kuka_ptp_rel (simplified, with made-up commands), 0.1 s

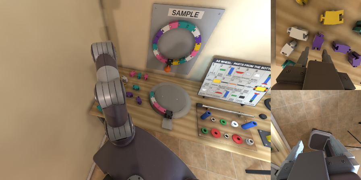R joints 55 12 23 134 1 11 8, 197 -382 836, 0 0 -100, -90 -43 0, 94. L joints 54 26 35 98 1 21 -19, 272 478 779, 1 0 -100, 58 -82 0, 47. Torso joints 629. Base. Head 40 54. Camera -3 47 1496, 45 38 -81, 64 -77 0

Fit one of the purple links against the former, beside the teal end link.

R: PTP_REL {A1 0.03, A2 0.01, A3 0.01, A4 -0.01, A5 0.04, A6 0.00, A7 -0.07}
L: PTP_REL {A1 0.12, A2 0.75, A3 0.38, A4 -0.35, A5 0.02, A6 -0.78, A7 -0.14}
